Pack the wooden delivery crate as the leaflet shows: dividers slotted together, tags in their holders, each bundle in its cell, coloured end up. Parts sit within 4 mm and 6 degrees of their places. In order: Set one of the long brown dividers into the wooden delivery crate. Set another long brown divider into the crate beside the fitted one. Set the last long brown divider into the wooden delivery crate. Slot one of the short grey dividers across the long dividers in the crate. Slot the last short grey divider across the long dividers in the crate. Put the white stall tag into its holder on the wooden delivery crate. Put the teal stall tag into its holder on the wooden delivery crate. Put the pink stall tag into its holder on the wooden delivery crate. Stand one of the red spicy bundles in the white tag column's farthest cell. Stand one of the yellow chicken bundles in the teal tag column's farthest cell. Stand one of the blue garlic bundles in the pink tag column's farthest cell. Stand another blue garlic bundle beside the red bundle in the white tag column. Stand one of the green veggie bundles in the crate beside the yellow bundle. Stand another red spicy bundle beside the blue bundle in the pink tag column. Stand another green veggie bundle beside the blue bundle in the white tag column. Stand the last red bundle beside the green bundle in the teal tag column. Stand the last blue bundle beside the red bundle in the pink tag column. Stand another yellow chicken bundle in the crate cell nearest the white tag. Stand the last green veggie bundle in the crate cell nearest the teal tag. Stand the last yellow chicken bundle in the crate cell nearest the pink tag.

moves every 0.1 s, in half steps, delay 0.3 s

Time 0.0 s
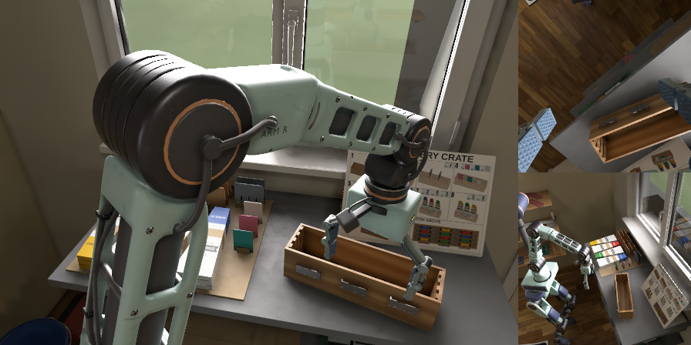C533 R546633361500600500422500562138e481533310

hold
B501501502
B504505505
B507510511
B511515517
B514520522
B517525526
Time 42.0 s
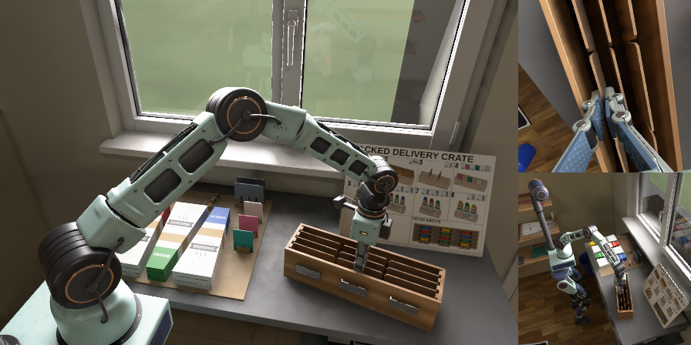C533 R562686416500600499546501589009e488573402

hold
R500470500498500499500
R498440503
R480420525500498500500
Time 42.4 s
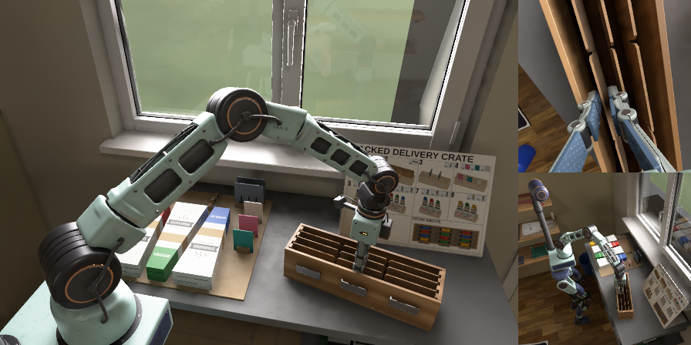C533 R562686416500600499546501589014e488573401

R461420551500496500500
R441432576497494500500
R430452590497494500505
R427468598499492502500
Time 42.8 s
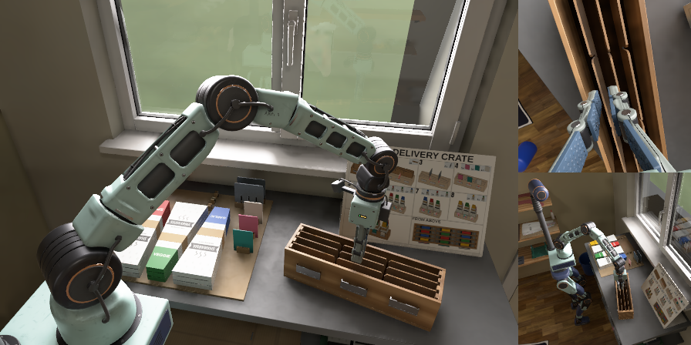C533 R560673420500600500545500589014e484567401

R424474598499492502510
R424476598500492500500
R422478601502490501505
R423482600502490501500
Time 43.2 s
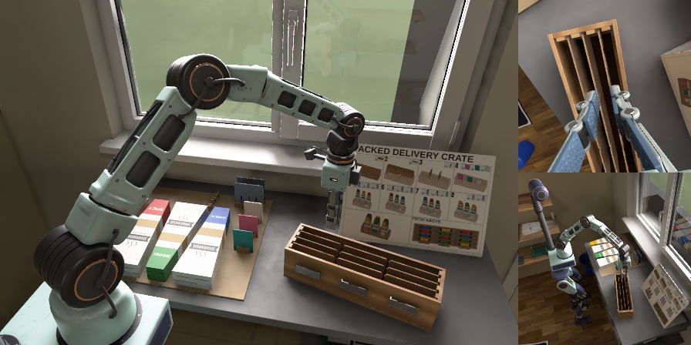C533 R545663439500600498540501591021e472560407

R424484598500492500506
R422488601500492500500
R421492598499490502505
R420498600502490501500
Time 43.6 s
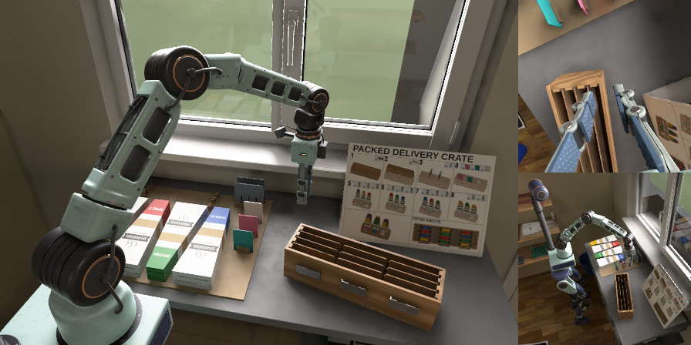C533 R528659462501600499534501594031e462559413

R422502597502492501500
R420510597502492501500
R418520599502492501500
R426536589502494501500
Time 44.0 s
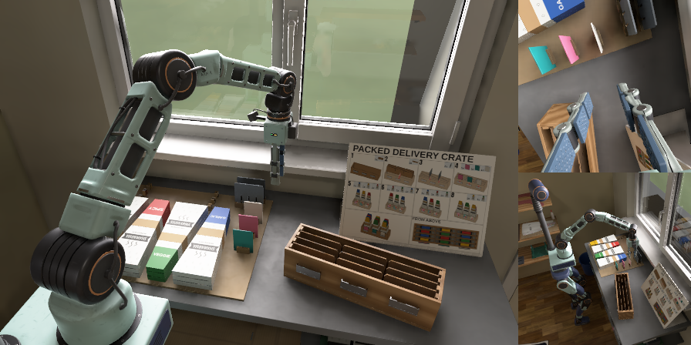C533 R511657484501600498528501596040e454562422

R440550575502496501503
R464554546
R487550517503498500500
R499528502
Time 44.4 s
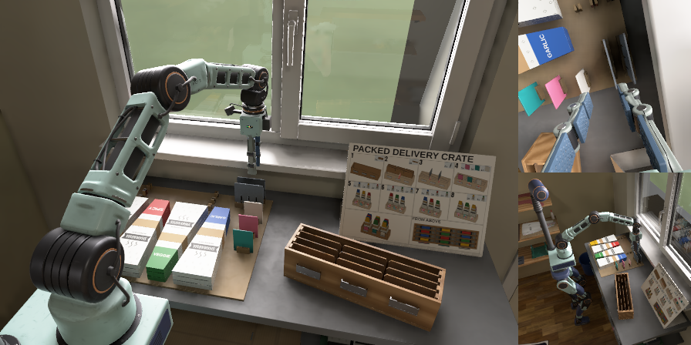C533 R494663504500600498523502597040e449573431

hold
R500500500
hold
hold
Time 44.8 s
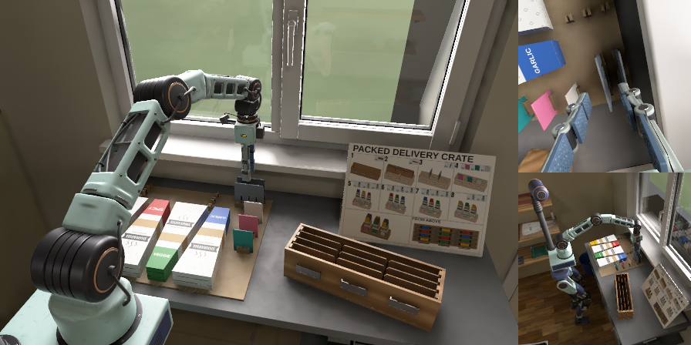C533 R491672508501600499521501598043e448580435

hold
R500524500500500500481
R500546500
R500548500
R500534497
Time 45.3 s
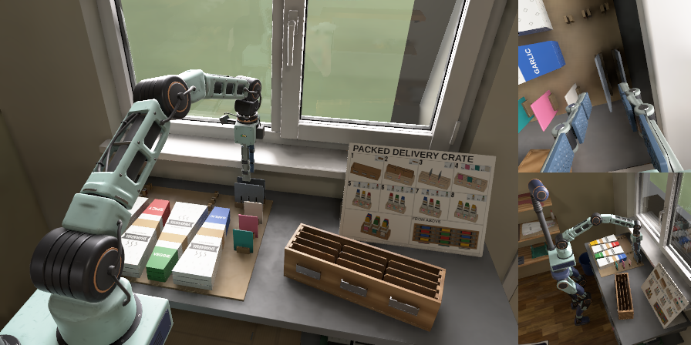C533 R491672508501600499521501598043e448579435

R501524498
R500516500
hold
R500502500
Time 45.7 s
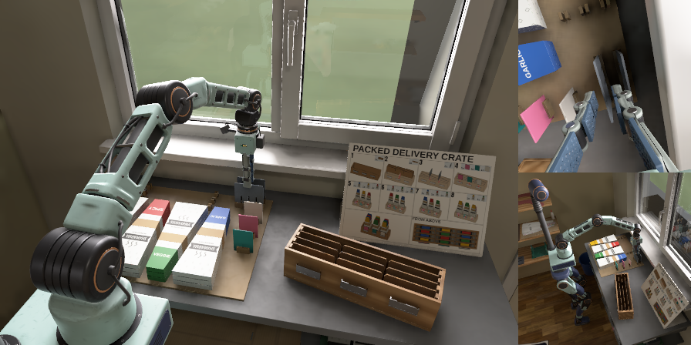C533 R491680508501600499521501598024e448583437

R500500500500500500476
hold
hold
hold
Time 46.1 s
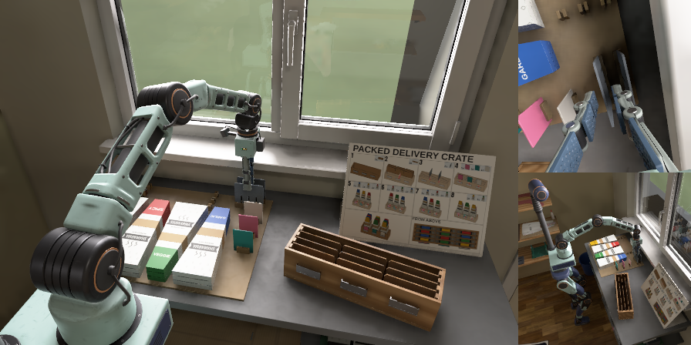C533 R491683508501600499521501598024e449584437

hold
hold
hold
hold
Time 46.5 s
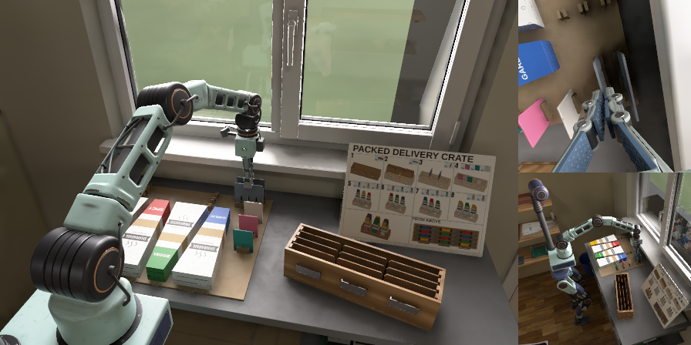C533 R491683508501600499521501598002e449584437

R500470500
R505438496500498500500
R527414478500488500500
R553412458499478502500
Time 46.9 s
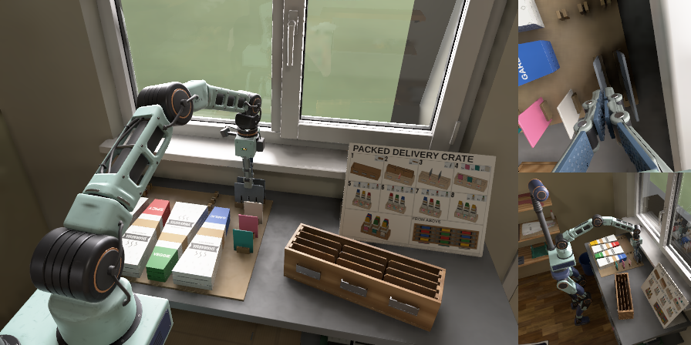C533 R491683508501600499521501598002e449584437

R572420440499474502500
R581436429499472502500
R583450423497468500500
R588456416497466500500
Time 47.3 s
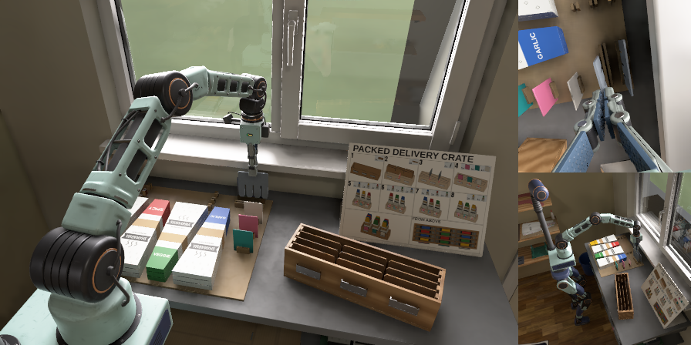C533 R497666503501600499513500599002e451575432

R587462418499468502500
R587464413499466502500
R585468414500464500500
R584472411500464500500
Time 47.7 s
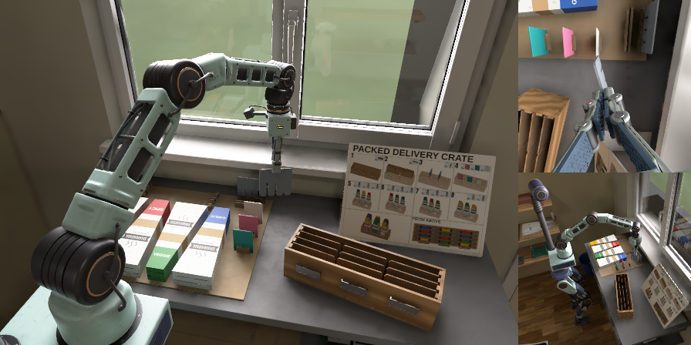C533 R515654486500600499489501599002e459566422

R584476411500464500500
R587478408498462499500
R582482407498464499500
R582484407500464500500
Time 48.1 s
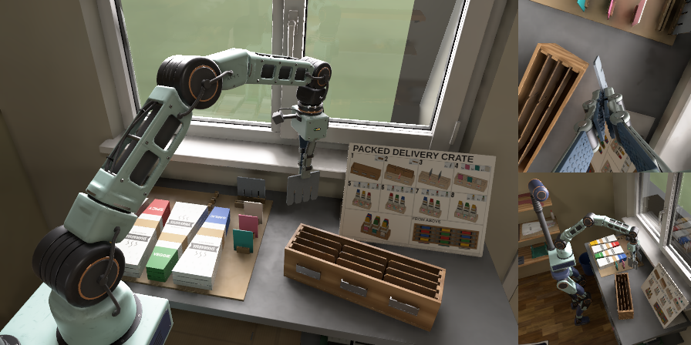C533 R533647467499600499464501593002e468562412

R585490404500464500500
R584496405500464500500
R585504404501464498500
R585512407501464498500
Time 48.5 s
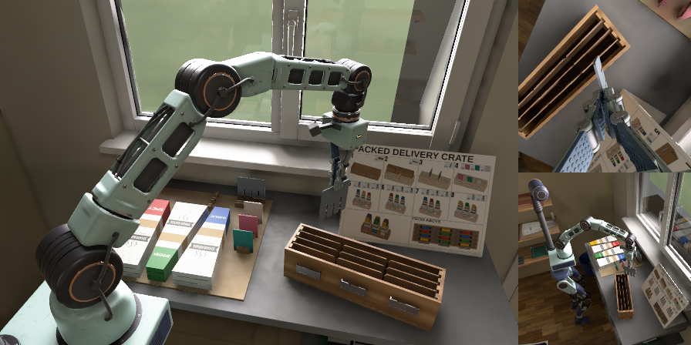C533 R551643446499600498439501580002e478562402

R580532413501464498500
R569548424501468498500
R542554456500480497500
R515550484
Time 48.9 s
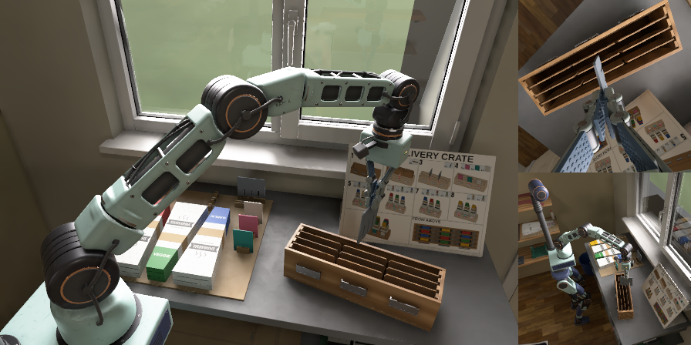C533 R569643426499600499420500560002e489567393

R501532498498498499500
hold
hold
hold
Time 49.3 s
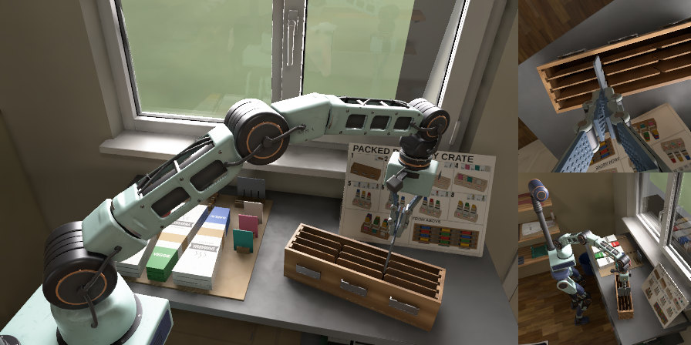C533 R579654415499600499412500547002e496574388

R500504500
R498508499
R498512499
R500514500
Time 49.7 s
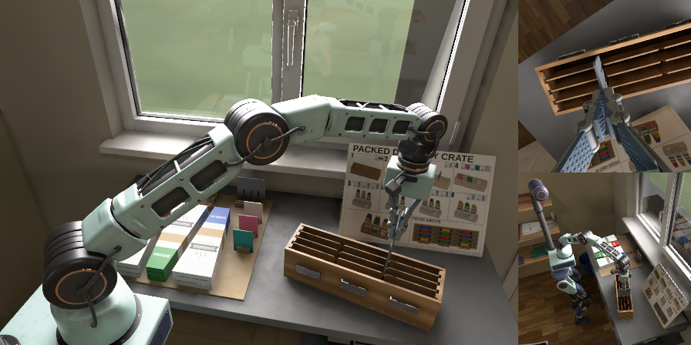C533 R579656415499600498411500546002e496575388

R500522500
R500528500
R499538502
R500548503
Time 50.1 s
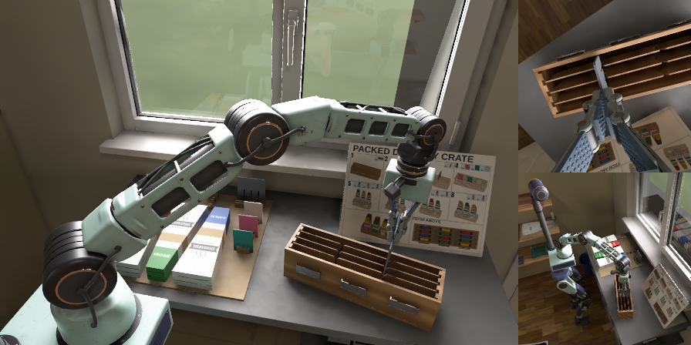C533 R579658414499600498412500547002e497575388

R500556500
R500558500e501516511
R500552500
R500544500
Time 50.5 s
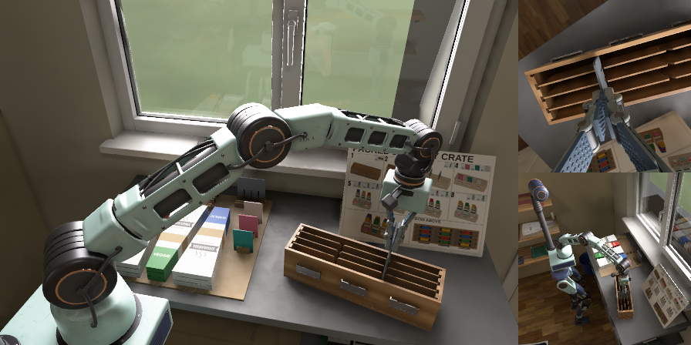C533 R579666415499600498411500547002e498577389

R500534500
R500524500
R500512500
hold
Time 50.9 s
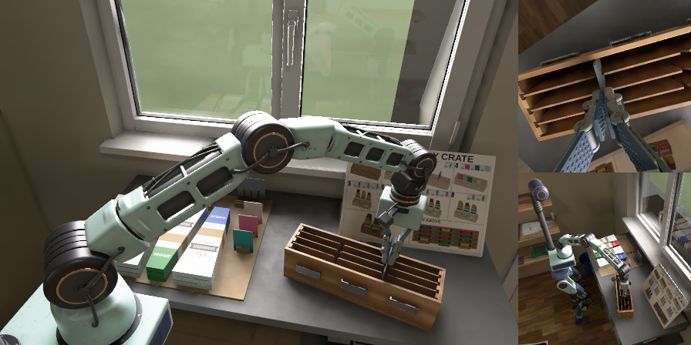C533 R579677415499600498411500547002e499581391

hold
R500500500500498500510
R500500500500498500508
hold
